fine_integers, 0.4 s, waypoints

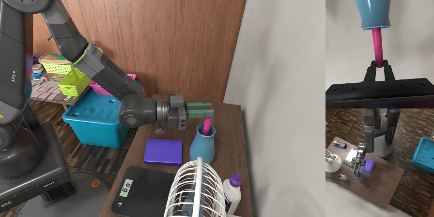R 385 552 250, 51 86 0, -86 51 0, 18. Camera 706 193 639, -65 41 -64, 53 85 -1
38522,55171,24996,-8092,14164,8092,1771

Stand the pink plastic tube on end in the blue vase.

38528,55210,20082,-8089,14159,8091,16
